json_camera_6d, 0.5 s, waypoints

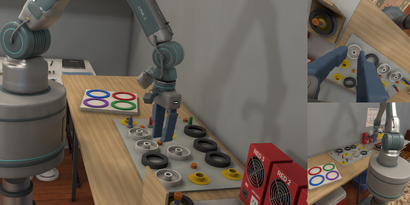R 14 97 1224, -12 94 33, -57 -33 75, 31. Base. Camera 676, 11 -94 -33
{"arm": {"position": [0.014, 0.097, 1.224], "rotation": [-0.817, 0.097, -0.568, -0.565, -0.333, 0.755], "gripper": 0.031}, "base": [0.000, 0.000, 0.000]}

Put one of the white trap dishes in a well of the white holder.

{"arm": {"position": [0.046, 0.171, 1.289], "rotation": [-0.767, 0.135, -0.627, -0.633, -0.323, 0.704], "gripper": 0.031}, "base": [0.000, 0.000, 0.000]}
